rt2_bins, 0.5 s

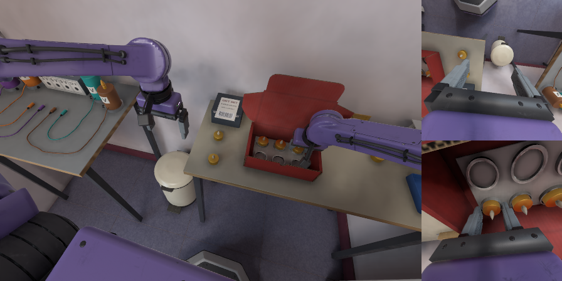R 599 -162 32, 36 1 -93, -4 100 0, 45. L 419 245 193, 0 0 -100, 0 100 0, 94. Base. Camera 120 22 620, 56 18 -81, 30 -95 0

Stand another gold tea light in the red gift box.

0 128 128 165 128 128 128 129 128 128 128 128 128 128 0 128 128 128
